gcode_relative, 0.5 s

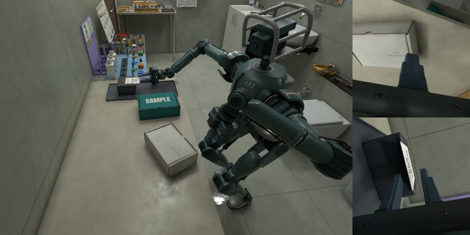R 587 -434 882, 98 18 1, 0 -1 100, 30. L 389 264 980, 34 -13 -93, 5 99 -13, 0. Base. Camera 643 739 1525, -20 -74 -65, -97 24 2

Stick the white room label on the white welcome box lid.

T1 G91 G1 X2.0 Y0.3 Z0.0 A0.0 B0.0 C0.0 S0.0
T2 G91 G1 X0.0 Y0.0 Z0.0 A0.0 B0.0 C0.0 S0.1
